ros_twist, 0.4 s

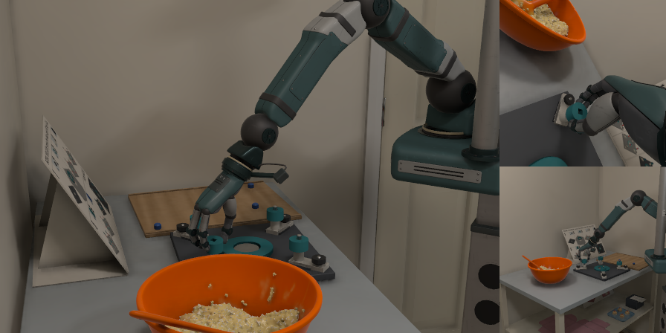R 368 572 89, 11 -4 -99, 35 94 0, 33, tips 16 22 124, 24 69 126, 7 70 125. Base. Camera -313 1591 606, 48 -83 -28, -86 -50 0

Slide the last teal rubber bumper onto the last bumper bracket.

twist: {linear: {x: -0.001, y: 0.000, z: -0.037}, angular: {x: 0.00, y: 0.00, z: 0.01}}
gripper: {position: 0.018}
thumb: {thumb_x: -0.002, thumb_y: -0.005, thumb_z: 0.001}
index: {index_x: 0.000, index_y: 0.000, index_z: 0.000}
middle: {middle_x: 0.000, middle_y: 0.000, middle_z: 0.000}
cmd_vel: {linear: {x: 0.000, y: 0.000}, angular: {z: 0.000}}
